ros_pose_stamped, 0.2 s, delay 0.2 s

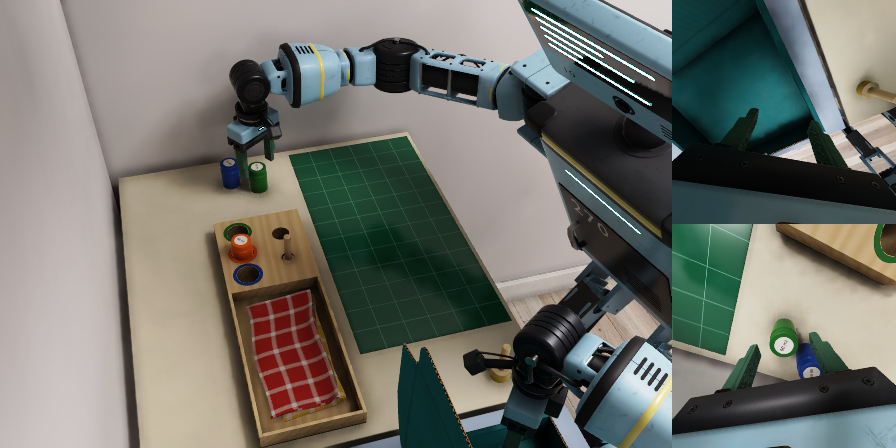R 528 -611 73, 0 0 -100, 92 38 0, 68. L 451 196 130, 1 -1 -100, -81 -59 0, 69. Base. Camera 946 557 1066, -34 -64 -69, -89 46 1
right_pose: {position: {x: 0.5284, y: -0.6114, z: 0.0729}, orientation: {x: -0.555, y: -0.832, z: 0.000, w: 0.000}}
right_gripper: {position: 0.0684}
left_pose: {position: {x: 0.4514, y: 0.1959, z: 0.1305}, orientation: {x: 0.890, y: -0.455, z: 0.006, w: 0.000}}
left_gripper: {position: 0.0695}
base: {forward: 0.0000, left: 0.0000, turn_left: 0.000}

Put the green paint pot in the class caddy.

right_pose: {position: {x: 0.5281, y: -0.6115, z: 0.0507}, orientation: {x: -0.555, y: -0.832, z: -0.001, w: 0.000}}
left_pose: {position: {x: 0.4514, y: 0.1960, z: 0.1304}, orientation: {x: 0.890, y: -0.455, z: 0.006, w: 0.000}}
base: {forward: 0.0002, left: -0.0003, turn_left: 0.000}
